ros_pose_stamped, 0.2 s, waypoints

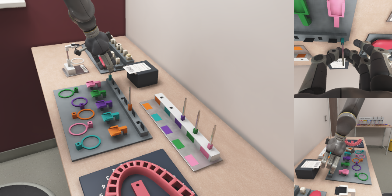R 453 456 956, 28 25 -93, -54 84 6, 0, tips 0 -13 177, 30 39 179, 0 10 177, -30 25 178. Base. Camera 722 -516 1463, -8 83 -56, 99 12 4
pose: {position: {x: 0.4534, y: 0.4564, z: 0.9561}, orientation: {x: -0.274, y: 0.943, z: 0.081, w: 0.172}}
gripper: {position: 0.0001}
thumb: {thumb_x: 0.0000, thumb_y: -0.0134, thumb_z: 0.1767}
index: {index_x: 0.0303, index_y: 0.0392, index_z: 0.1785}
middle: {middle_x: 0.0000, middle_y: 0.0101, middle_z: 0.1767}
ring: {ring_x: -0.0303, ring_y: 0.0249, ring_z: 0.1781}
base: {forward: 0.0000, left: 0.0000, turn_left: 0.000}

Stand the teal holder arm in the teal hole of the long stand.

pose: {position: {x: 0.4534, y: 0.4566, z: 0.9610}, orientation: {x: -0.271, y: 0.943, z: 0.079, w: 0.176}}
gripper: {position: 0.0000}
thumb: {thumb_x: 0.0000, thumb_y: -0.0009, thumb_z: 0.1712}
index: {index_x: 0.0303, index_y: 0.0389, index_z: 0.1785}
middle: {middle_x: 0.0000, middle_y: -0.0109, middle_z: 0.1658}
ring: {ring_x: -0.0303, ring_y: 0.0247, ring_z: 0.1777}
base: {forward: 0.0007, left: 0.0000, turn_left: 0.001}
